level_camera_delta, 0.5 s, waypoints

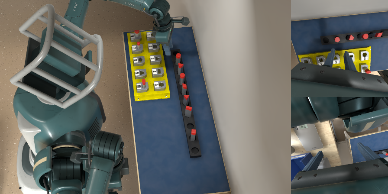R -95 1124 524, 0 100 0, -11 0 99, 110. L 84 1341 1205, 19 98 -5, -23 0 -97, 29. Base. Camera 1429, -1 81 59, 100 1 0

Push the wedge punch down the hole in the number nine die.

R500500500500500500500 L541515455498509494500 B500500500
